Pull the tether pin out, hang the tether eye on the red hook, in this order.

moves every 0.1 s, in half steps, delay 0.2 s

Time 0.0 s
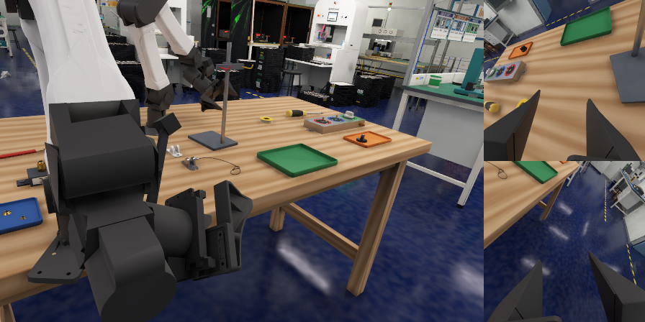C523 R504558344569548554571439465075 L496559520581548465441562448075

hold
R500500500487490489500
R500500500467476473500
R501500498444460455500
R500498500428450443500
R502498501420444437500
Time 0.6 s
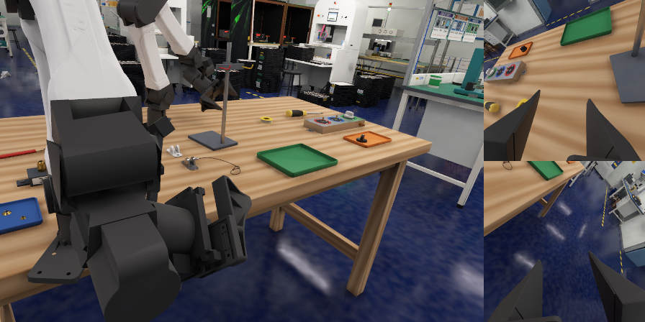C523 R504558344568549554564424488075 L496559520581548465441562448075

R500496500417442433500
R498496508434452448500
R493500523458468471492
R486502553475478488500
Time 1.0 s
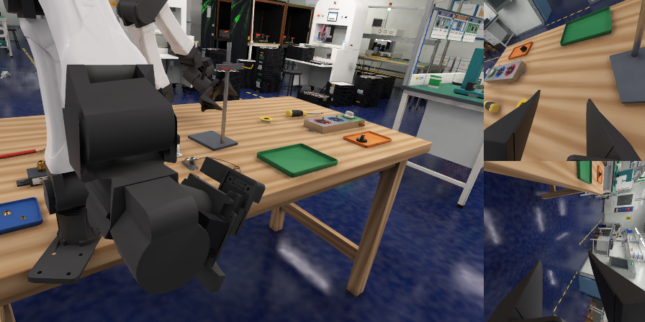C523 R504558344568549554524415546075 L496559520581548465441562448075

R475508579478478494488
R471514597474474494500
R470520603471472495494
R471520606471472495500
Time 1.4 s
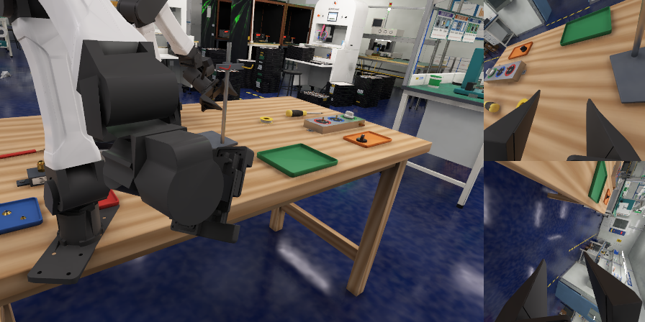C523 R500559357563553557509423563061 L496559520581548465441562448075

R472518609470472497494
R470514608471472495500
R468512607471472495494
R467514604471474495500
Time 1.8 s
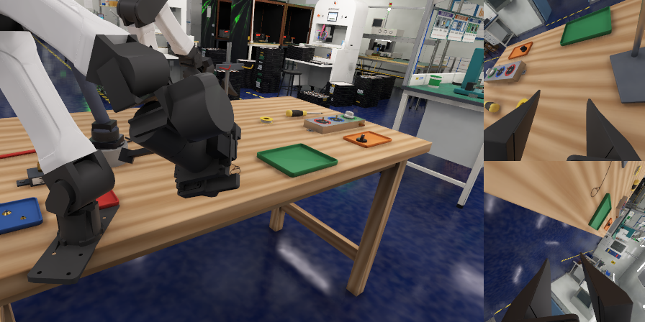C523 R495562378553562557492436577049 L496559520581548465441562448075

R468518602470474497494
R470520603471474495500
R472520604471474495495
R474514605470474494500
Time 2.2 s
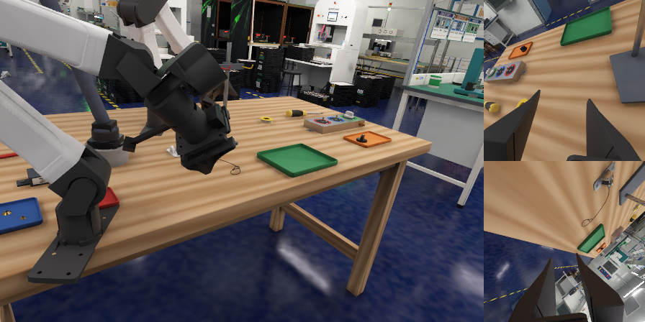C523 R488565397545571554475452584037 L496559520581548465441562448075

R472510604470472492493
R469512605472472493500
R470520603474472494500
R476528595475474497500
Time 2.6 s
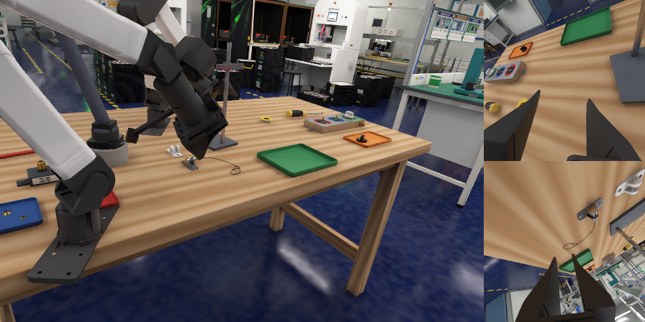C523 R483568417539579547458470586025 L496559520581548465441562448075

R485534586476476495500
R492534567481482498500
R498532546486486498500
R499522526492490498500
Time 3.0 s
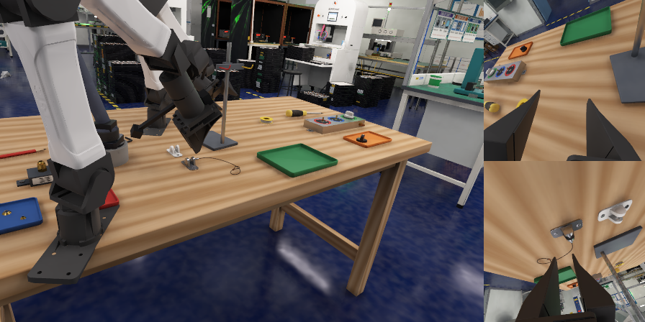C523 R480574433535585540445484582025 L496559520581548465441562448075

R502510514
hold
R502500505
R500500504498498499495
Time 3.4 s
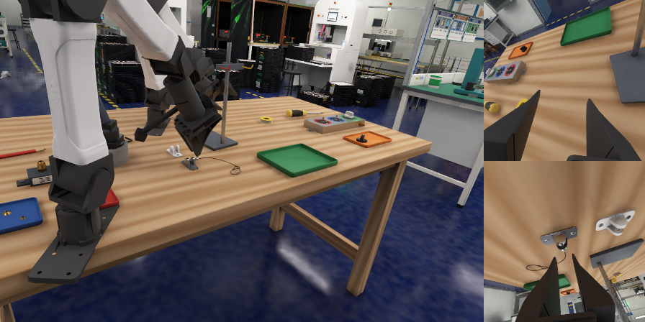C523 R479577435533586538442487580025 L496559520581548465441562448075

R502506505500498500500
R505514507500500504494
R506518510502500505500
R509522509
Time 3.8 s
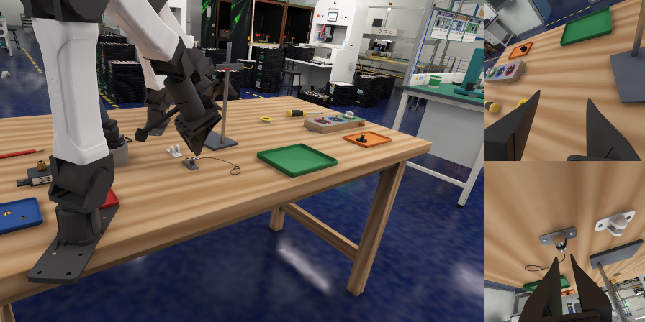C523 R480578436532587538442486580018 L496559520581548465441562448075

R509520509
R507520508
R505516503
hold
